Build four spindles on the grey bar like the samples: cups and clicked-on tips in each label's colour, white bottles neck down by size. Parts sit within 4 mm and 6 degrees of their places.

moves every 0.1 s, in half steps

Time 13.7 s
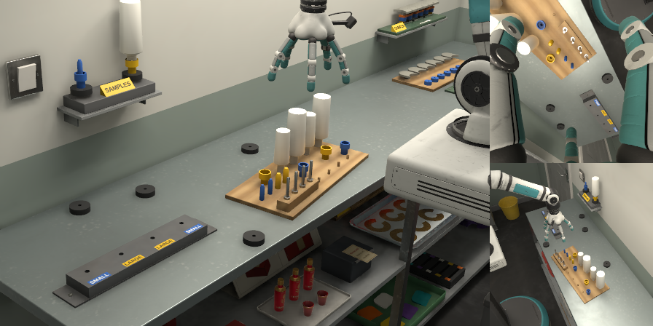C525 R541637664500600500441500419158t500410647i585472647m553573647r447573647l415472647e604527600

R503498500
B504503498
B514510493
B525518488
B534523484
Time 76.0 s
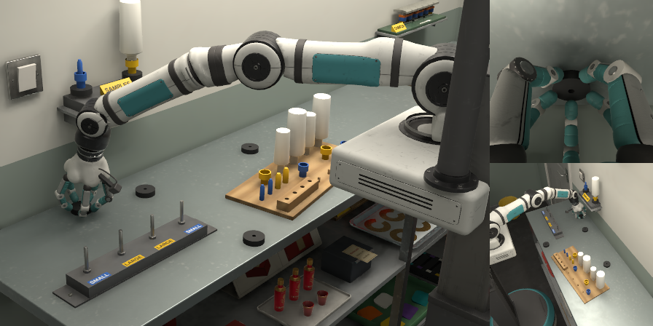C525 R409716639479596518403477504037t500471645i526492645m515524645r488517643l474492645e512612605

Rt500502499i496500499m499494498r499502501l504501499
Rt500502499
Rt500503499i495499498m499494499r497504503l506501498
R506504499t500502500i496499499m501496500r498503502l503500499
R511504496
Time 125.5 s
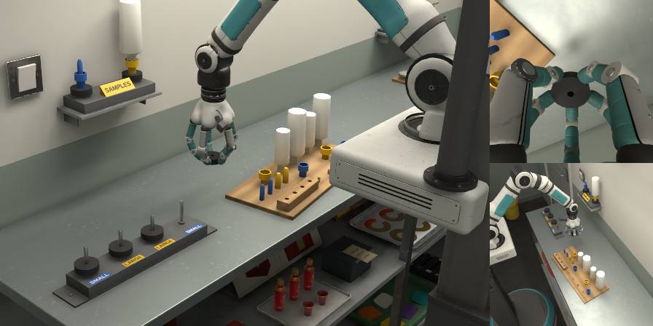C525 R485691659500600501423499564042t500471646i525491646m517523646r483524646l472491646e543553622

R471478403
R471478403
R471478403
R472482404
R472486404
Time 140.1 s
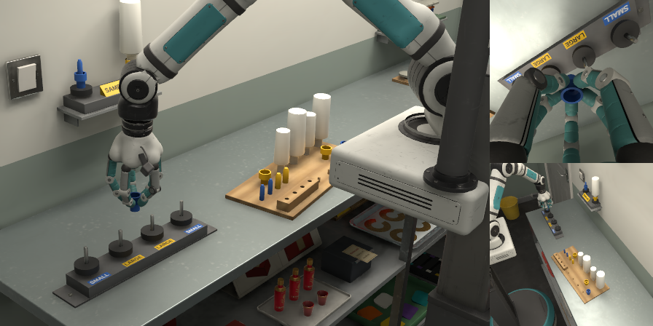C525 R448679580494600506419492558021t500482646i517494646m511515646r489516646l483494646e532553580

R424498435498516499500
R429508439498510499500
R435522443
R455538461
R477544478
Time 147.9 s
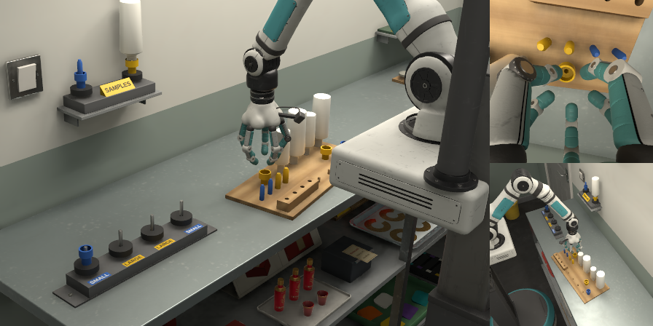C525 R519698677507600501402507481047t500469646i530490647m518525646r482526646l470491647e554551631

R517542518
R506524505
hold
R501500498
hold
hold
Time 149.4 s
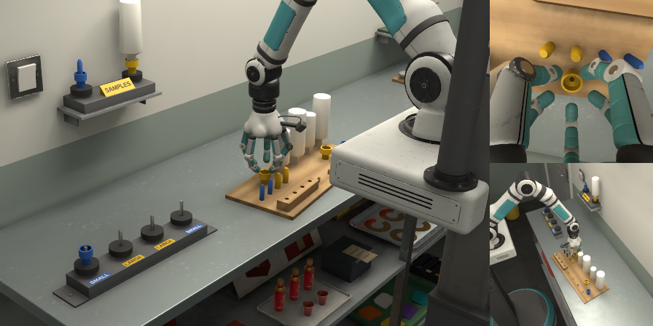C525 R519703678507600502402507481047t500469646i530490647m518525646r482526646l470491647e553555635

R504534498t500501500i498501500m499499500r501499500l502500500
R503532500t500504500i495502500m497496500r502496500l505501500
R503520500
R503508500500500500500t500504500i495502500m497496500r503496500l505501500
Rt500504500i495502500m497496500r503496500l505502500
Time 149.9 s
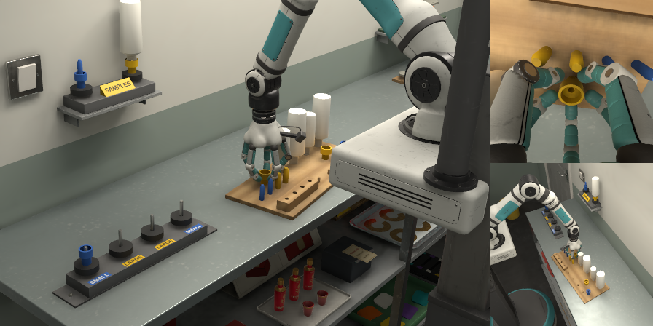C525 R520710678507600502402507481038t500473646i525492647m515521647r484522647l475492647e550560638

R501498498t500504500i495502500m497496500r503496500l505502500
Rt500504500i494502500m497496500r503496500l505502500
Rt500504500i494502500m497496500r503496500l505502500
Rt500504500i499500499m497496500r501498500l501500500
Rt500503499i493502497m497496498r503495498l506502498
Rt500510495i482506490m490486491r510486491l517505491
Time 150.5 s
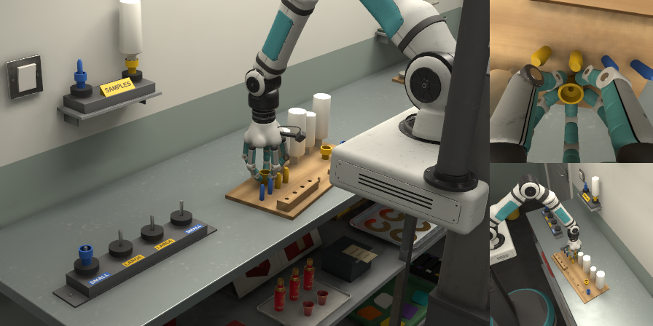C525 R520710678507600502402507481029t500478647i521493647m513518648r486519647l478493647e550560637

R503498500t500518490i473509483m484478483r517478483l527509483
R503486500t500520487i470509479m483476480r518476480l530510479
R503478500t500519488i471509480m483477481r518477481l529510480
R503482500
Rt500518489l528509481
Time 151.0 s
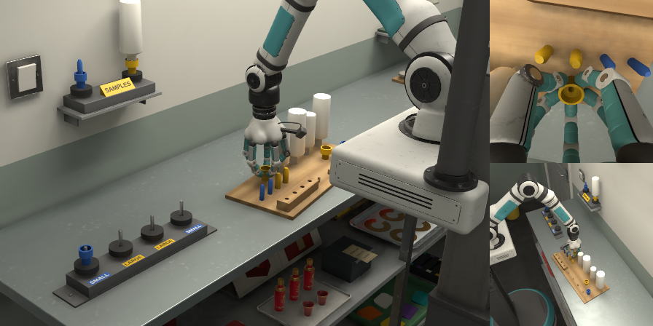C525 R520707678507600502402507481026t500480645i519495647m512516646r487517646l481494646e551558636

R500498500
hold
hold
hold
R491484486
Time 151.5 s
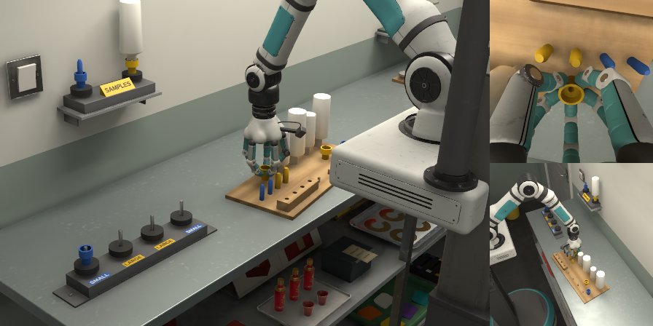C525 R519706678507600501402507481026t500479645i519495647m512516646r487517646l481493646e551558636

R479470472500502500500
R468470456500510500500
R461478445500518500500i470507480r518478482
R449482434499522502500
R440478424499522502500
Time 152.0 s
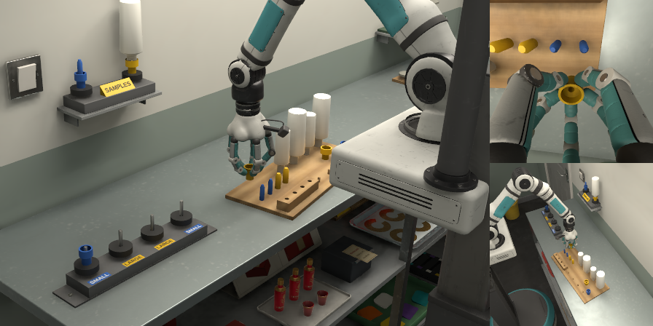C525 R508700663507600501400507495026t500479645i519494647m512516646r487517646l480494646e548553627

R437476417500522500500
R437476417499522502500
R437478417499520502500
R438478420499520502500
R436476419499522502500
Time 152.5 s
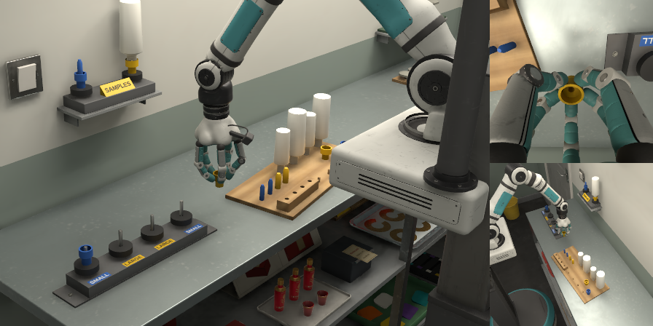C525 R489694640506600499401506515026t500479645i519494647m512516646r487517646l480494646e541550614

R438476420499522502500
R439476419499522502500m481478481r518478482
R439476419499522502500
R436476419499520502500
R437478417499520502500
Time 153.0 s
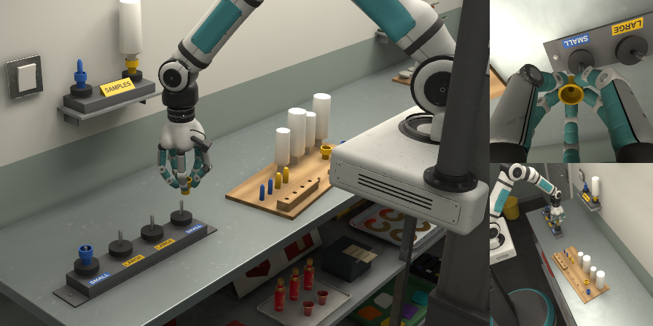C525 R471688617506600498407506535026t500479645i519494647m512516646r488517646l480494646e536551601

R439478419499522502500
R439476421499522502500
R441476425499524502500
R447480430499526502500
R456484439499526502500
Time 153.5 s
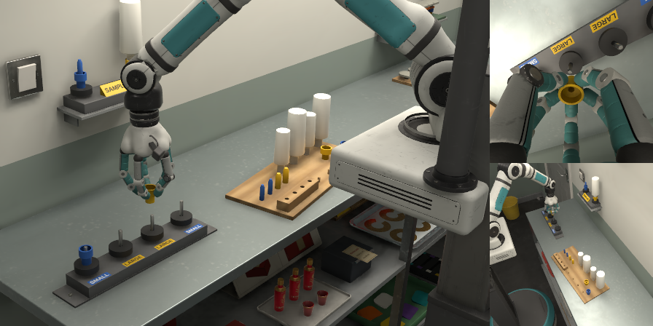C525 R454682596504600497417505556026t500479645i519494647m512516646r488517646l480494646e531555591

R461490448499526502500
R458500443500516500500
R451510435
R465528451
R482538474499500502500
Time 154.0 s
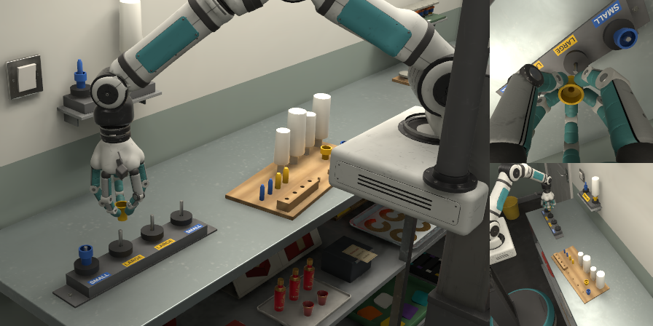C525 R443686581505600497423506564026t500479645i519494647m512516646r488517646l480494646e524563584

R494528491
R501512498
Rt500518490i471509480m481478480l528508481
hold
hold
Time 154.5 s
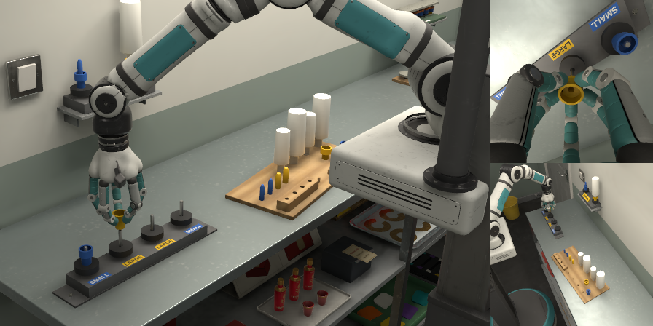C525 R442689580504600496423505564026t500479646i519495647m511517646r487517646l481493646e522566583

hold
hold
R503496502
R505496504
Ri471507480m482478481r519479482l528511480
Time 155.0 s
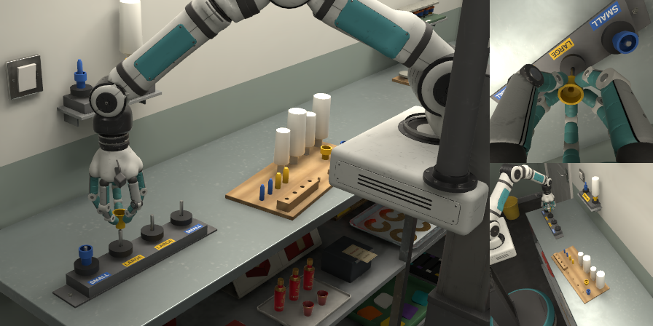C525 R442689581504600496423505564025t500479646i519495647m511517646r487517646l481493646e522566584

hold
hold
R503500500
R501504498
R501508498
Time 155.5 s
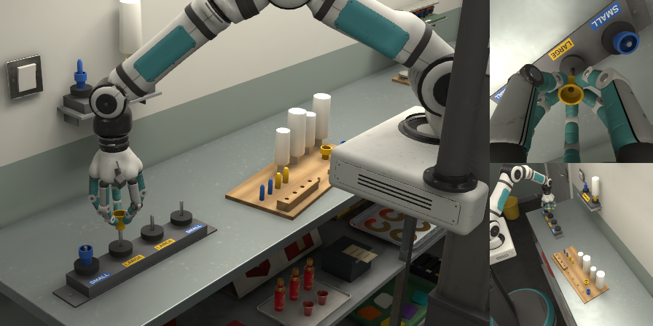C525 R442690581504600496423505564025t500479646i519495646m511517646r488518646l480493646e522566583

R503510500
R503508500m483477481r517478482
R502508501
R502508501i471506480
R504508501i471506481l527511481
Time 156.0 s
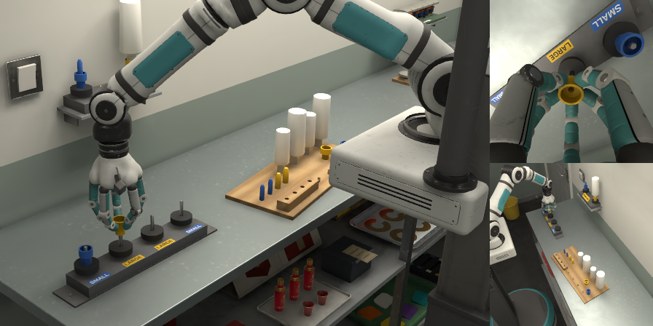C525 R442693581504600496423506564026t500479646i519494646m512516646r488517646l480494646e521568583

R504508501
R503510500
R503510500
R503508500i472510481m480480481r516477483l529507481
R503508500
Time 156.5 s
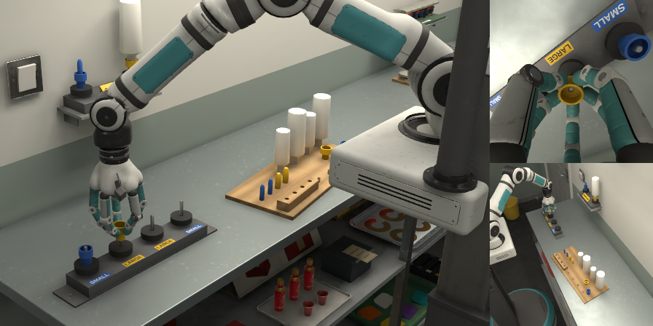C525 R442696581504600496423505564025t500479646i518491646m514514646r490518646l480496646e520570583

R503508500i473512481m478481481r514476483l529505481
R503508500
R503508502i473512481l530505481
R503510502
R503510500t500516491i475511483m483481484r514479485l527505483
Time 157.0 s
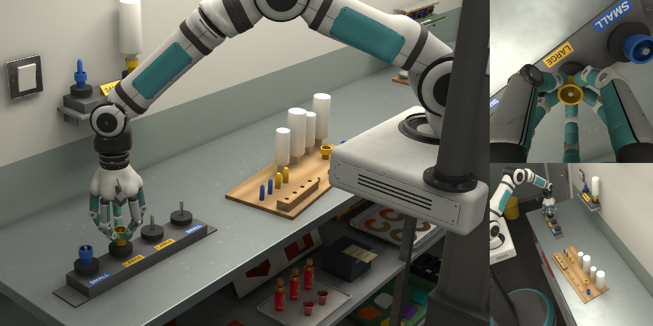C525 R442700581504600496423506564025t500479646i518493646m512515646r488517646l480495646e519572584

R503506500t500508497i488505494m491491494r507490495l513503494
R503504500t500499500i500499500m500499500r501500500l500501500
Rm501500500r500501500l500501500
Ri500500499m500500499l500500499
Rt500500499i500500499m500501499r500500499l500500499
Rt500499499i501500499m500501499r499501499l499499499
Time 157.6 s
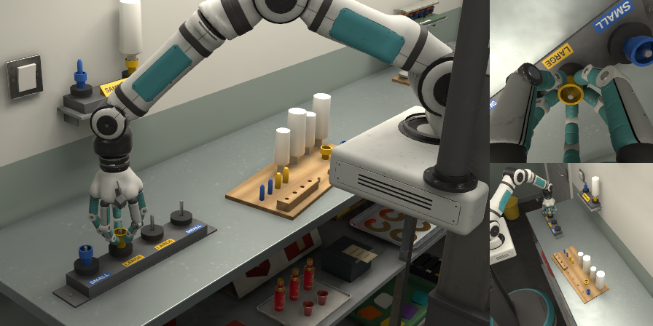C525 R442701581504600496423505564030t500477646i520492647m514517646r487519646l478494647e518573583

Rt500495500i506499500m503505500r497504500l495498500
Rt500493500i508498500m503506500r496505500l494497500
Rt500495501i507499501m502505501r497503501
Rt500499500i503500500l498498500
Rt500501500l500499500
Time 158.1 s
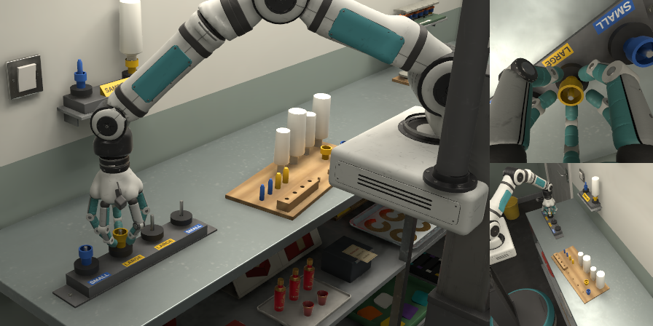C525 R442701581504600496423505564042t500471646i527491647m517523646r483523647l472491646e518573583

R503480500t500501500
R503454502t500500501
R514436511
R532434524t500498500i501500500m501501500r499501500l499500500
R550446543502500501500t500497500i503499500m502503500r498502500l498499500
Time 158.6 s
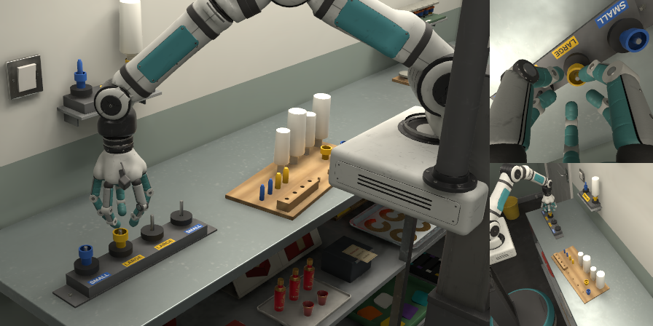C525 R445689583504600496423505564042t500471647i527491646m517523647r483524647l472491646e524564585

R569464562503498502500
R581480572502494504500m501502500
R584488571504492505500l499500500
R584492571504494505500
R584494571505494504500
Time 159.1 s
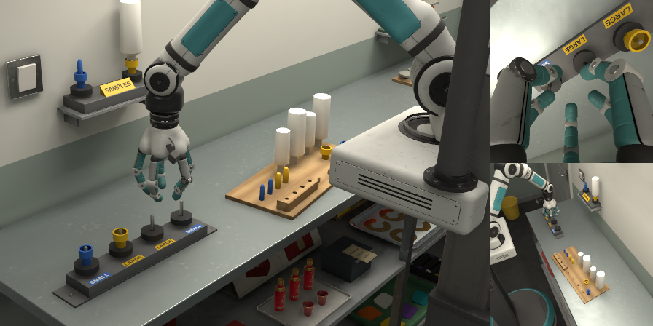C525 R465684602499600499420500560047t500469647i530490646m519526647r481525647l470490646e537548593

R585496574505494504500
R583496573503494502500
R583494573502496504500
R583494573504496505500
R586496572505496504500
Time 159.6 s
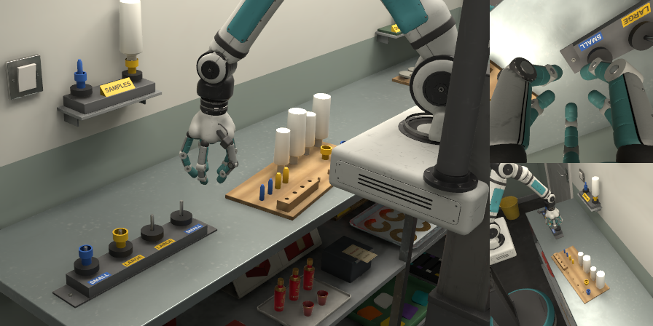C525 R488683623494600501417495556047t500468647i530490646m519526647r481525647l470490646e550539601

R586496572503494502500
R583496573503494502500
R582494574505496504500
R583494573505496504500
R584496571503496502500
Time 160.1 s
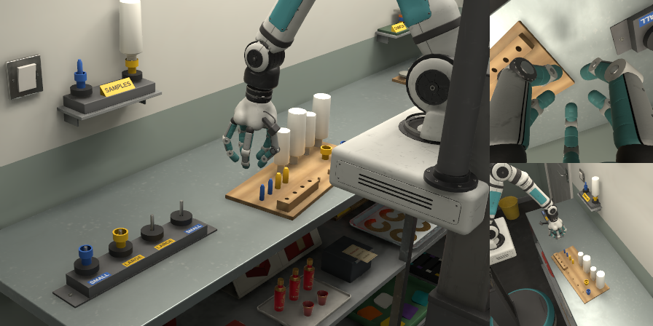C525 R511682643491599504415490552047t500468647i530490646m519526647r481525647l470490646e563534609

R583496573503496502500
R585496574505494504500
R585494574504494505500
R584494571502496504500
R583496573503496502500
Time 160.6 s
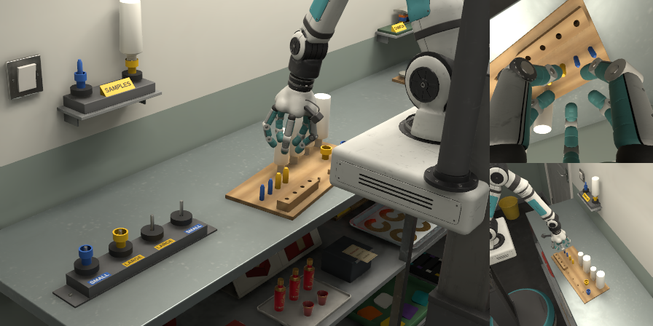C525 R533681663486599506413485547047t500468647i530490646m519526647r481525647l470490646e574533616

R583498573505494504500
R582496574506492505500
R579496578506492505500
R571496581505494504500
R562496590
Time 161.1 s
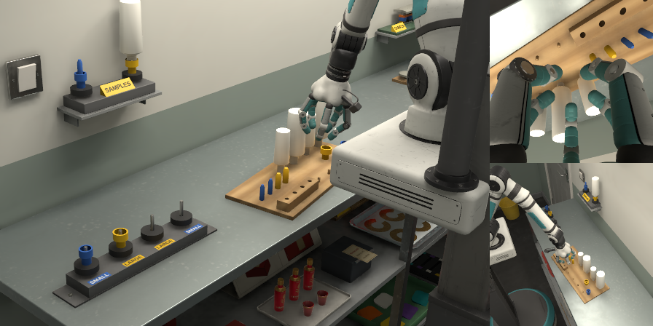C525 R555680685481598509411479541047t500468647i530490646m519526647r481525647l470490646e585535625

R548498596
R534500601
R520508600
R510522596
R504550578
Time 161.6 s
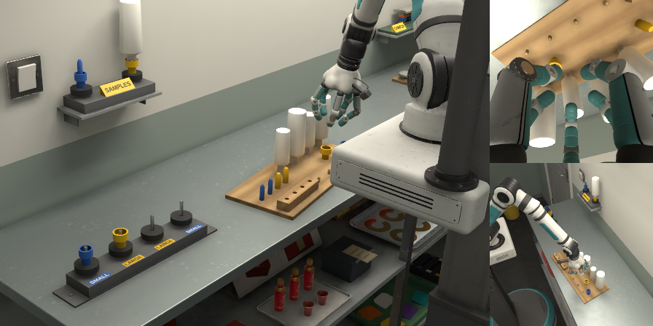C525 R563683713481598509411479541047t500468647i530490646m519526647r481525647l470490646e587545641

R502578554
R501582531
R502572511
R500546500
R501520496
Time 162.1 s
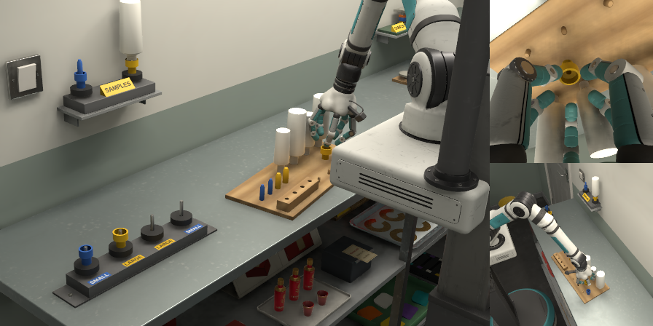C525 R564702721481598509411479541047t500468647i530490646m519526647r481525647l470490646e586560655

R500504497
R500500497500500500500
hold
hold
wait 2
R499498494
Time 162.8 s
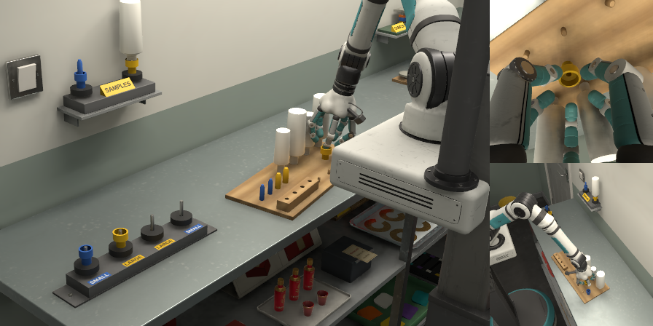C525 R563703721481598509411479541047t500468647i530490646m519526647r481525647l470490646e586560655

hold
hold
R500516497
R500534497t500502500i499500500m499498500r501498500l501500500
R500534497t500505500i496501500m497496500r503496500l504501500
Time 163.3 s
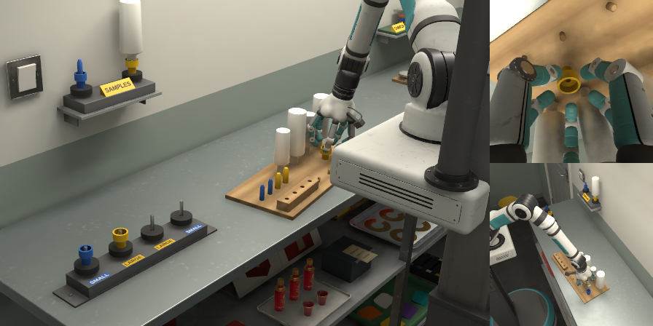C525 R563707721481598509411479541047t500469647i530490646m518525647r481525647l470490646e585563656

R500520497t500505500m497496500r503496500
R502508497t500505500i496502500m497496500r504495500l504501500
Rt500505500i496502500m497496500r504495500l504501500
Rt500505500i496502500m497496500r504495500l504502500
Rt500505500i495501500m497496500r504495500l504502500
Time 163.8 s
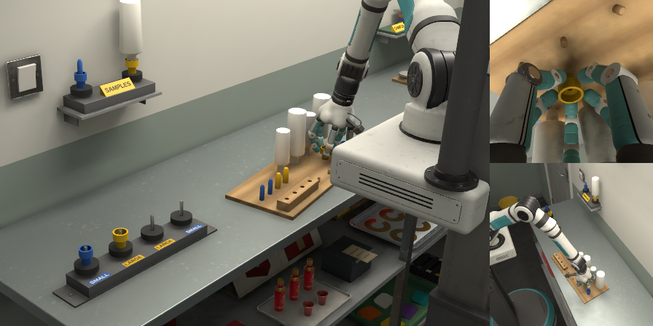C525 R563710721481598509411479541032t500476647i524492647m514520647r486519647l476492646e585565658

Rt500500499i495501500m497496500r501499499l504502500
R500498497i495501500m497495500l505501500
Rt500500499i495502500m500499499l501500500
Rt500505498i495502497m496495496r505493496l506502497
R501496498t500514495i485505491m489486490r511483491l517506491
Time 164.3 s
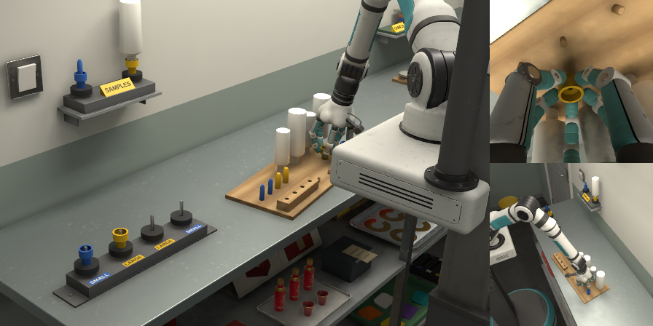C525 R563710720481598509411479541030t500476646i520493647m513517647r487519647l478493647e585564658

R501488498t500516492i480507487m486482487r514480487l522507487
R501478498m487483488r513481488
R500482497t500515492i481506488m488484489r512482488
Rl520508487
Ri481505489
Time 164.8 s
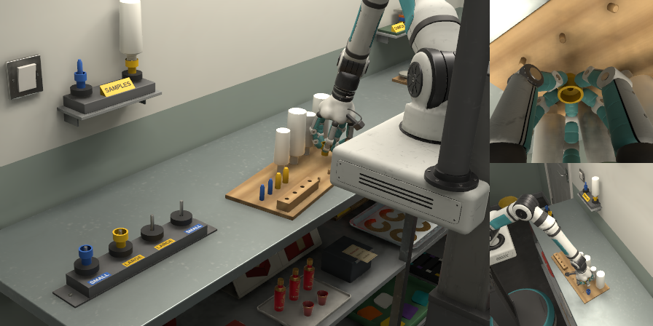C525 R563707720481598509411479541026t500478646i519494646m511516646r488517646l480493646e585562656

hold
R501494498
R502472497
R500448493
R498424479
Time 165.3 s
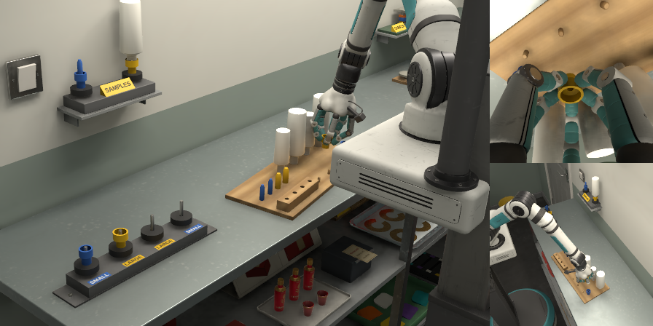C525 R563699719481598509411479541026t500478646i519494646m511516646r488517646l480493646e586558654

R499414462i481504489r512482489l520509488
R500428437t500516492i479504488m488482489r513481488l521510487
R497452418t500518490i477505485m486480486r514479485l524510484
R490476404t500520489i474506483m484478484r516476483l526511482
R482492398t500521488i473507482m483477482r516475482l527511481
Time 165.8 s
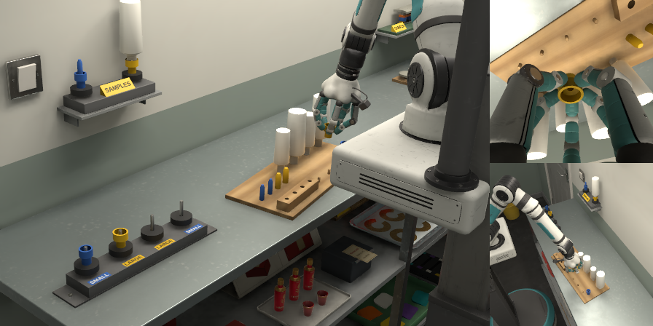C525 R561685699481598509411479541025t500478646i519494646m512515646r489517646l480493646e586542637

R465496401t500515492i480504488m488483488r512481488l521509487
R453496407i481504489m488484489r511482489l520508488
R441496413498504499500
R433494419498506499500
R427492425498508499500
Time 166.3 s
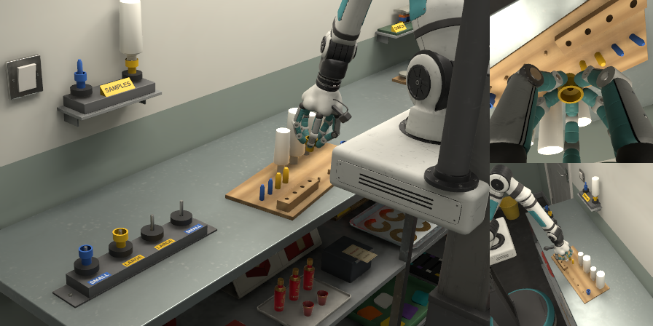C525 R545684675483598510412480544026t500478646i519494646m512515646r489517647l479493646e580535624

R423492429498508499500i479505487m487483488r512481487l521509486
R422492431498506499500
R422494431498506499500t500518490i476505485m486481486r513478485l524510484
R422492431498506499500t500520489i474506483m484479484r515476483l526511482
R422492431498506499500t500521488i473507482m483478483r515475482l528511481
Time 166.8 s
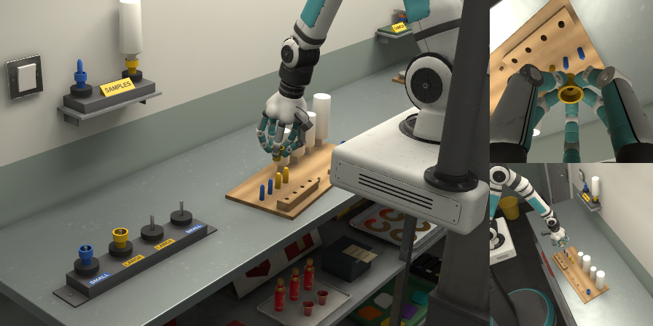C525 R523683656486598510415483549025t500478646i519494646m512515646r489517646l480493646e570533614

R422492431500506500500
R422492431500506500500
R422492431498506499500
R422494431498506499500
R423494432497506500500
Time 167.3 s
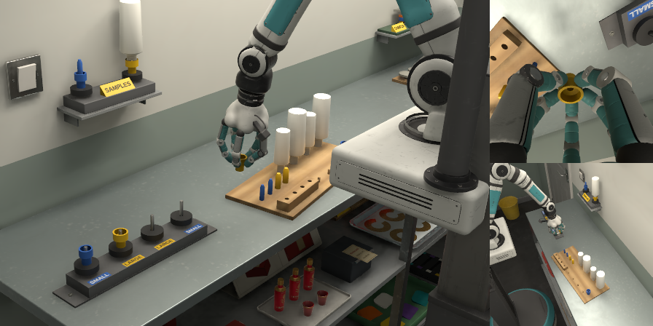C525 R500681636488599511417484554025t500478646i519494646m511515646r489517646l480493646e560535605

R423492432497506500500
R423492432498506499500
R425492431498506499500
R423492432498506499500
R423494432500506500500
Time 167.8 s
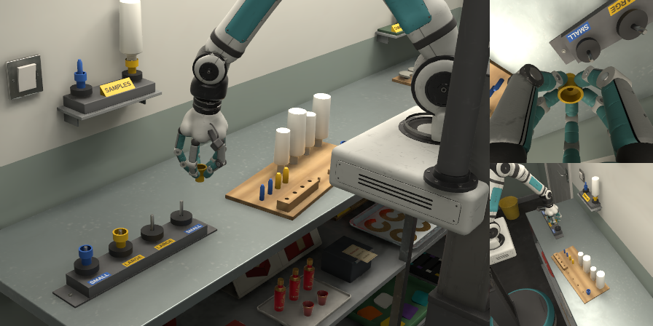C525 R478680617491599511420486559025t500478646i519494646m511515646r489517646l480493646e549539596

R423496432498508499500i473506482m484478483l528512480
R423498432498510499500
R425510436498508499500
R433524442
R456536459
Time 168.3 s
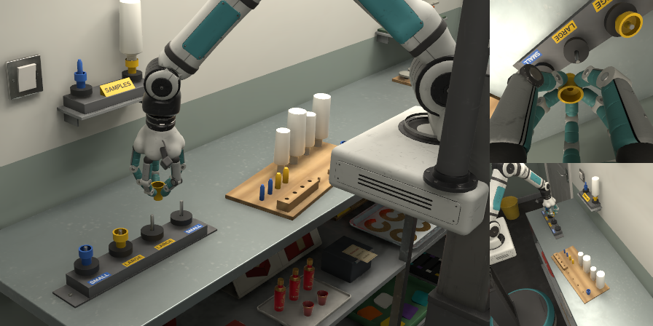C525 R458684600493599511424488564025t500478646i519494646m512515646r489517646l480493646e536549588

R478542479
R495530494
R503512500
hold
hold
hold
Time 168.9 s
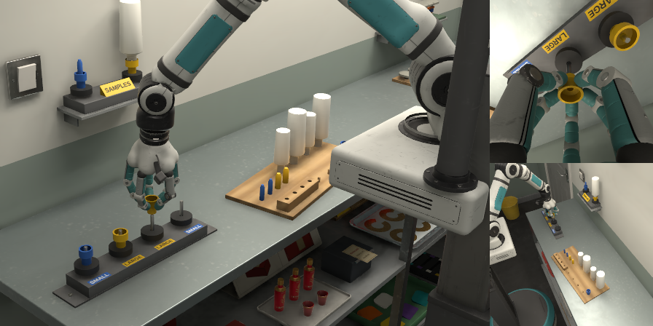C525 R456689598493599511424488564025t500478646i519494646m512515646r489517646l480493646e531553587

R502498501
Ri472505482r514475483
hold
R504502501
R504508501
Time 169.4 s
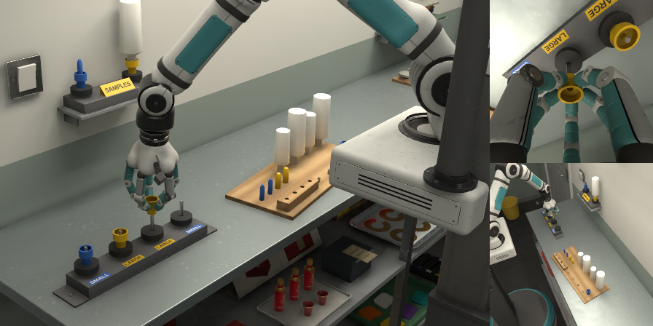C525 R456690598493599511424488564025t500478646i519493646m512515646r488517646l480493646e531554587

R503510502
R502508501
R503508500
R503508500
R503508500
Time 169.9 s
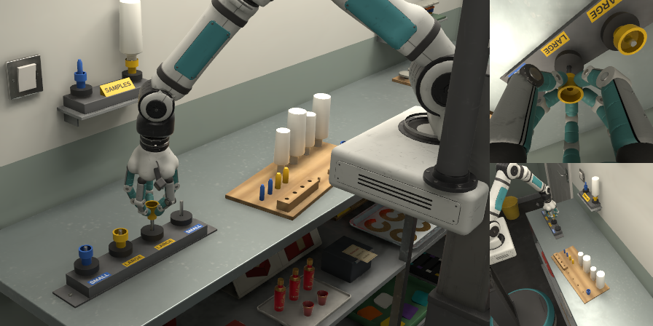C525 R456693598493599511424488564025t500478646i519493646m512515646r488517646l480493646e530555588

R503508500
R503510500
R502508501
R502508501
R504508501
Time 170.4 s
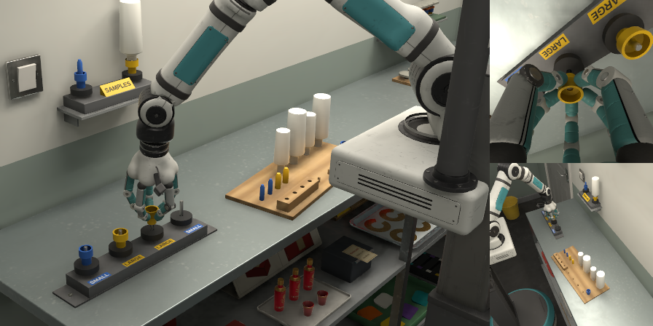C525 R456696598493599511424488564025t500478646i519493646m512515646r488517646l480493646e528557588

R504510501m484479484r513475483
R503510500
R502508501
R502508501
R503508500t500518490i476505485m486482487r512479486l525510483
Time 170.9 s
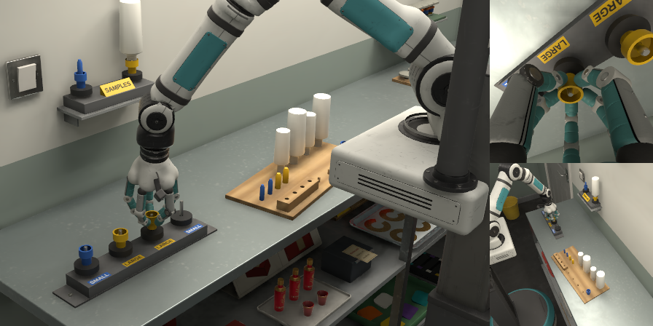C525 R456699598493599511424488564025t500478646i519493646m511515646r488517646l480493646e527559588

R504508501t500508496i489502495m494492495r505490495l511505494
R504506501t500499500i500500501m500500501r500500501l500500501
Ri501500500m500501500r500501500l499500500
Rm500501500
Rt500500499i500500499m500500499r500500499l500500499
Rt500498499i502499499m501501499r499501499l498500499
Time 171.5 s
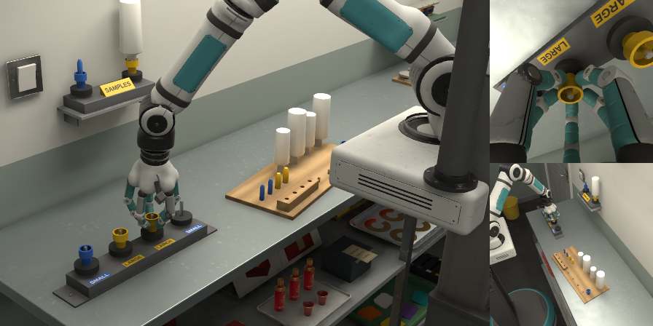C525 R456700598493599511424488564029t500476646i521493646m512517647r487519647l478492647e526560588

Rt500495500i505498500m504505500r496505500l495499500
Rt500494500i507497500m505507500r495506499l494499500
Rt500496501i505498501m504505501r496504500l496499501
R503498500t500499500m502502500r498501500l499500500
Rt500501500
Rt500501500
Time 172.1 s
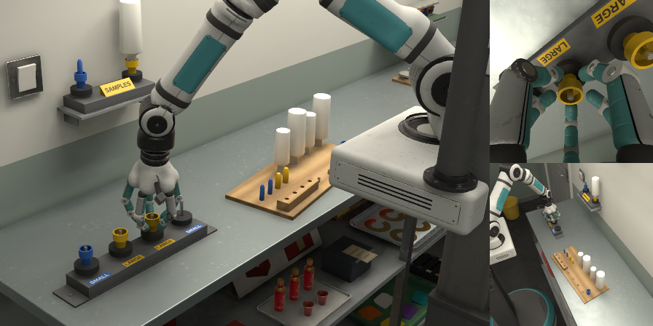C525 R456701598493599511424488564042t500471646i527491647m517523646r483523646l473491646e526560588

Ri500501500
R503498502
hold
hold
R504496501
hold
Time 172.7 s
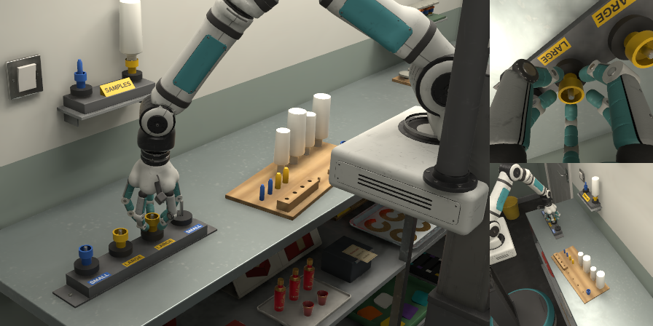C525 R456701598493599511424488564042t500471646i527491647m517523646r483523646l473491646e526560588

R503488500
R503466500
R508444506
R522436517
R543444533t500499500i501499500m500501500r500501500l499499500
